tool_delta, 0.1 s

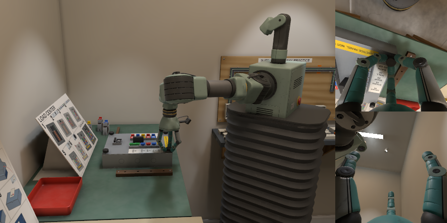R 457 259 1545, -8 -99 -13, -47 -7 88, 142, tips 0 -82 147, 71 41 147, -71 41 147. L 11 517 1175, 0 100 0, 80 0 -60, 20, tips 0 17 146, 15 -10 146, -16 -10 146. Base. Camera 604, 0 29 96, 100 -1 0

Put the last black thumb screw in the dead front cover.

R500500500500500500500t500500500i500500500m500500500 L500499499500500504486t500498499i498501499m503501499 B500500500
